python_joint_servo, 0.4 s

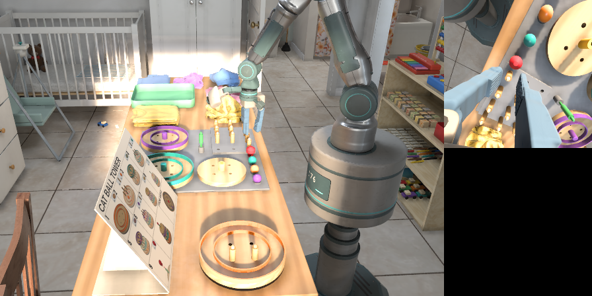R joints 41 19 131 1 30 51, 329 -256 111, 0 1 -100, 100 -6 0, 30. Torso joints 170. Base. Camera 977 1077 823, -33 -82 -47, -93 37 1
arm.servo_j([0.716, 0.337, 2.285, 0.025, 0.522, 0.896])
arm.gripper.move(0.030)
torso.move(0.170)
base.move(0.000, 0.000, 0.000)

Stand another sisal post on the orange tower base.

arm.servo_j([0.762, 0.408, 2.278, 0.000, 0.457, 0.884])
